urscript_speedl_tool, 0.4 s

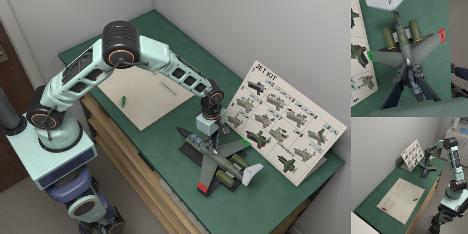R 143 1088 681, 10 99 -10, -69 0 -73, 13. Base. Camera 1203, 0 80 60, 100 0 0

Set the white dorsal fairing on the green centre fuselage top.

speedl(in_tool([-0.002, -0.001, 0.012, 0.00, 0.00, 0.00]), a=5)
rq_move(235)
set_base([0.000, 0.000, 0.000])
